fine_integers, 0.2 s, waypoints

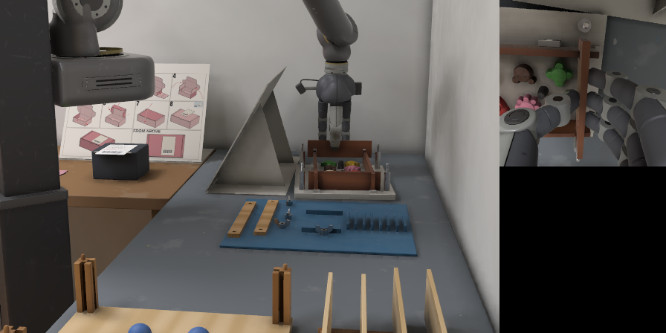R 745 83 91, 4 5 -100, 61 79 6, 3, tips 0 -14 176, 30 12 178, 0 12 178, -30 12 178. Base. Camera -450 -1319 453, 54 81 -23, 83 -55 -1
74511,8278,9071,10071,29546,955,274,0,-1410,17575,3034,1158,17820,0,1194,17759,-3034,1177,17814,0,0,0

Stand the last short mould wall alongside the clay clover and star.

74436,8300,9043,10091,29529,971,0,0,291,16812,3034,269,17462,0,453,17462,-3034,288,17457,-9,-1,-3
